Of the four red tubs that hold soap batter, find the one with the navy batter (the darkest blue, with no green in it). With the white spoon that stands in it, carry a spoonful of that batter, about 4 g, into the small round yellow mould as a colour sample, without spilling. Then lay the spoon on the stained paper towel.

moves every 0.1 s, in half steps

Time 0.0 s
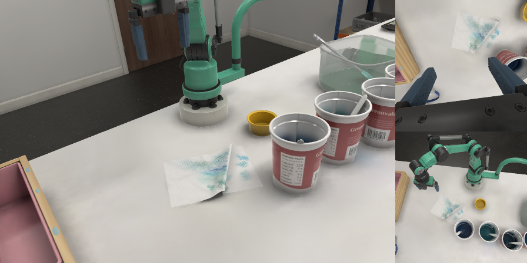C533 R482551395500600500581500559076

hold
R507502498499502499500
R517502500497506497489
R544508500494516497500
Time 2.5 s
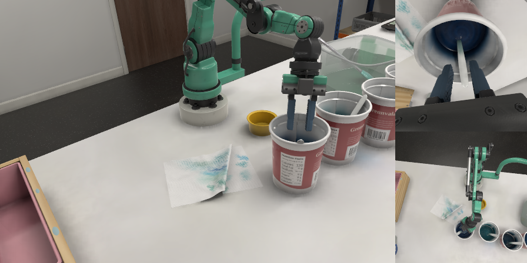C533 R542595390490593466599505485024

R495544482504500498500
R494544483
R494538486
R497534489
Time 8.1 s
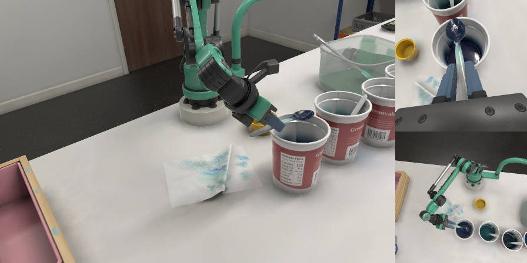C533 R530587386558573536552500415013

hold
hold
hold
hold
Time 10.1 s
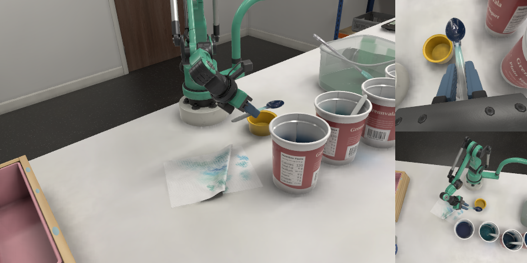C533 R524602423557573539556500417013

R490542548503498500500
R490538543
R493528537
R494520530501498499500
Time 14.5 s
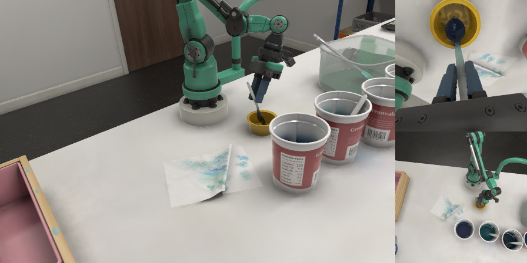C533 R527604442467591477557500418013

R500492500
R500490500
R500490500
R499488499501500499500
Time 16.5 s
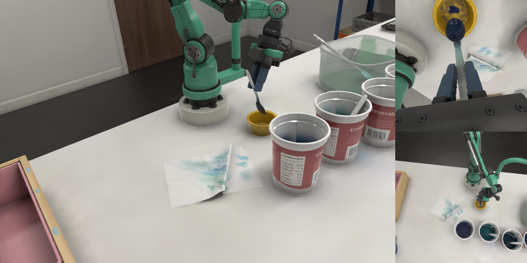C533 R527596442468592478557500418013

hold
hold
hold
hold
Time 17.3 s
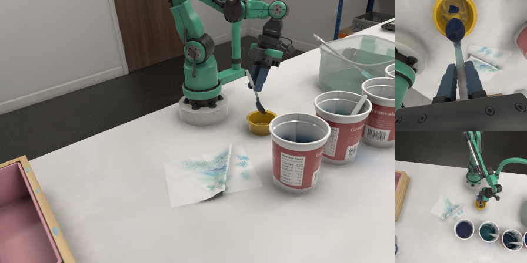C533 R527596442468592478557500418013

hold
hold
hold
hold
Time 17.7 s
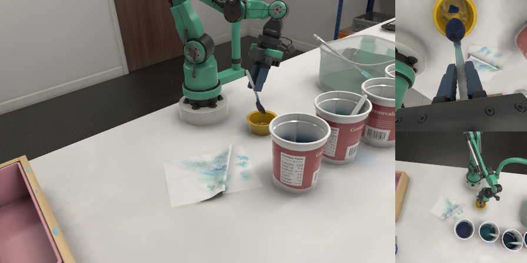C533 R527596442468592478557500418013

R497486497501500499500
R498466493
R505438472501500499500
R513416449500502500500
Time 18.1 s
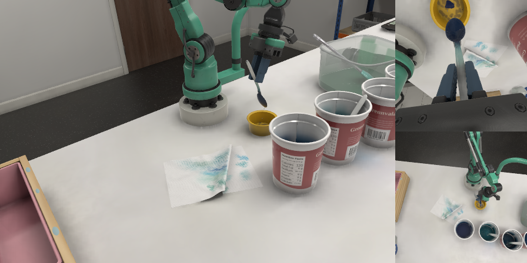C533 R527589439469593479557500418013

R518412426
R519422410500502500500
R523432398500504500500
R525444392
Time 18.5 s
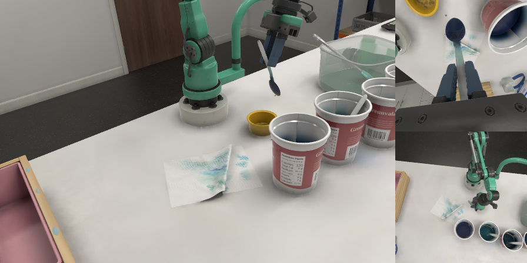C533 R532570419468593481554501416013

R527458388497504500500
R527476385497504500500
R525504389
R523536406499502499500
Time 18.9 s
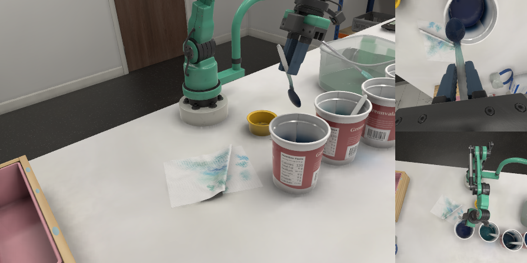C533 R537568396468593481552500415013

R517574442500502497500
R508604480501502496500
R504600498503500497500
R501586501503500497500
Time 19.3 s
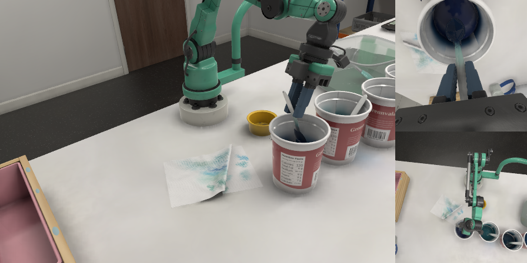C533 R539587391470594482552500414013

R503572503
R501562501501500496500
R501558501
R501552501
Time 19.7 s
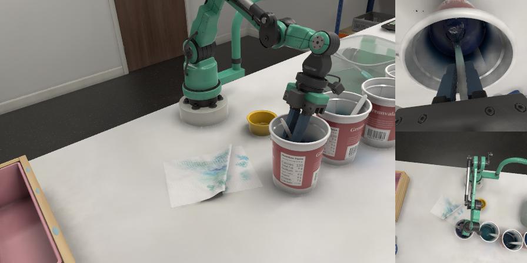C533 R539599391472594483551500414013

R501538501501500499500
R500520500504500496500
R496490496514500477500
R490462493527500454500
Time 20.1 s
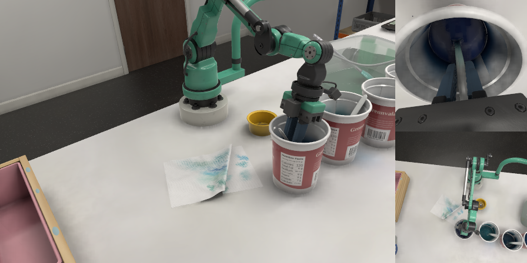C533 R539604391478597487552500414013

R476432485543500431500
R467416480551500414500
R467436480555500404500
R476466485555500407500
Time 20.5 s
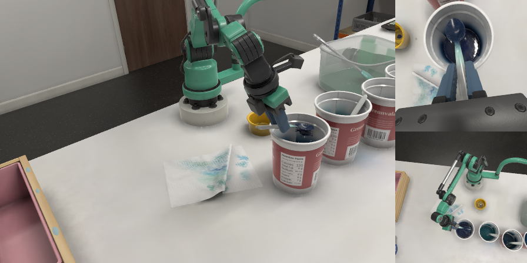C533 R533589387536591522551500414013

R484486491537500438500
R493492496
hold
R500500500
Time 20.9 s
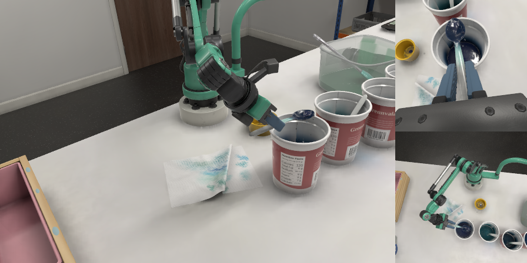C533 R530587386558573535551500414013

R500502500500500500500
hold
hold
hold
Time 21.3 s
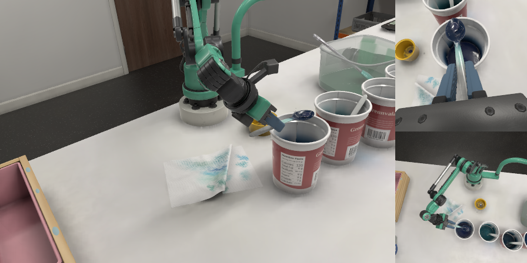C533 R530587386558573535551500414013

hold
hold
hold
hold
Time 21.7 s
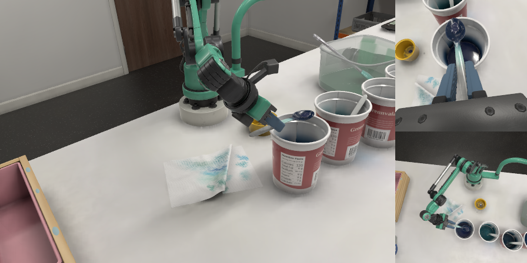C533 R530587386558573535551500414013

hold
hold
hold
hold
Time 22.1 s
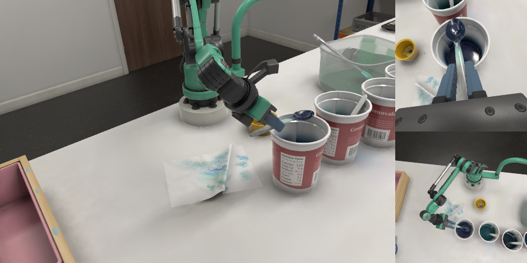C533 R530587386558573535551500414013

hold
hold
hold
hold
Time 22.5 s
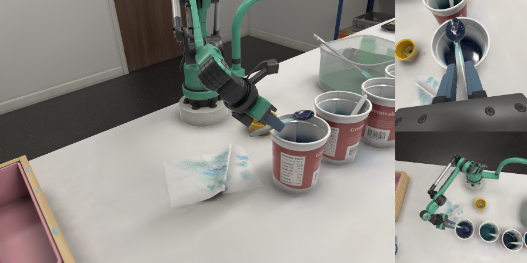C533 R530587386558573535551500414013

hold
hold
hold
hold
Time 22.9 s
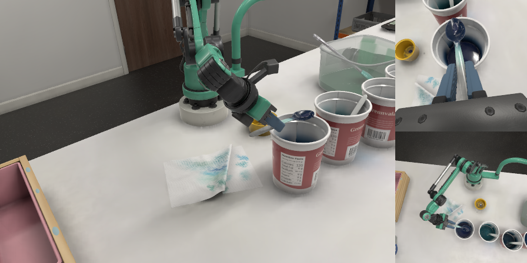C533 R530587386558573535551500414013

hold
hold
hold
R499500501499500499500
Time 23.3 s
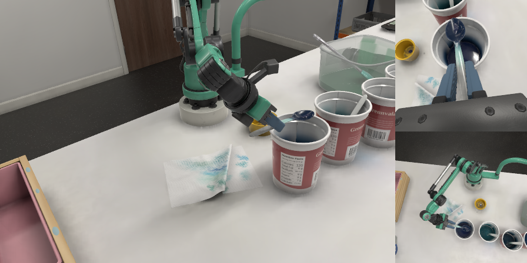C533 R530587386558573535551500414013

R500498503497500500500
R499498507497500500500
R498500514497498500500
R495500526
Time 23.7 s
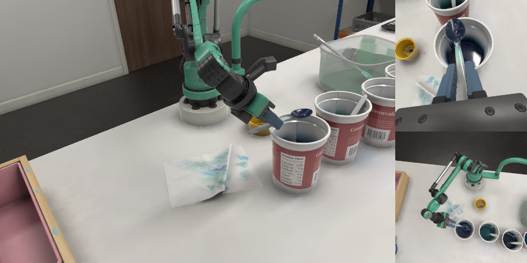C533 R530587388558574534552498415013

R494500536
R490500546501498499500
R487502557503498500500
R486508564504498501500
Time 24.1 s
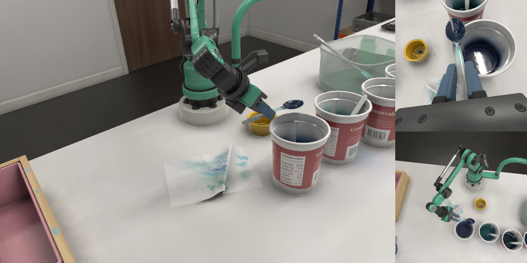C533 R528587399558573535553499415013

R486518570504498501500
R488530568504496501500
R488536563
R486542564
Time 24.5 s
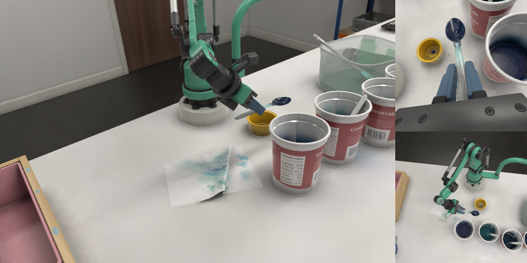C533 R525593411557573537554501416013

R488546563500498500500
R489548558500496500500
R489546553
R490542546503498500500
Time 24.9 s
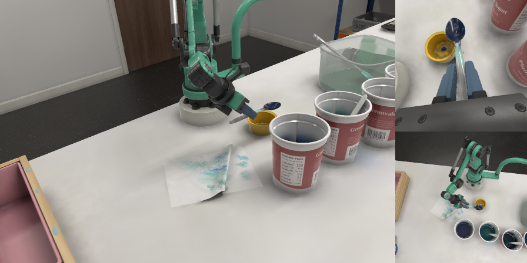C533 R523604425557573538556501417013

R491536541
R493528537501498499500
R494520530501498499500
R495512520
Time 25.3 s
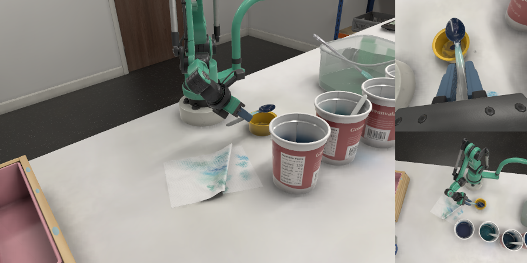C533 R521609432557572540556501417013

R498508514
R499504510499500499500
hold
R499498501497500500500
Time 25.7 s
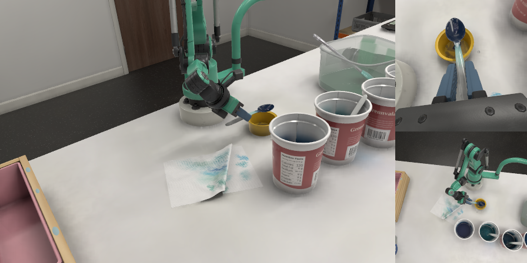C533 R521610434557572540557500418013

hold
hold
hold
R500504500
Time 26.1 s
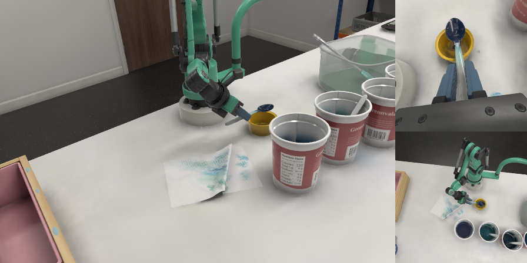C533 R521610434557572539557500418013

R500508500499500504500
R497510503489500514500
R496512504482500525500
R497506506478500532500
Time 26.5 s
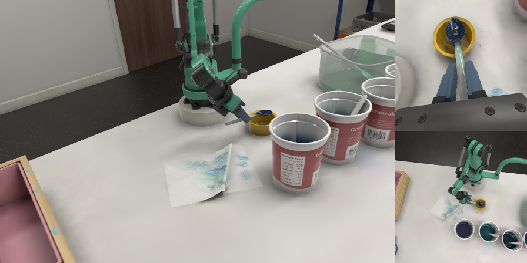C533 R520612435547582532557500418013

R500498506477500536500
R502492507474500536500
R504490507474500536500
R507488510474500536500
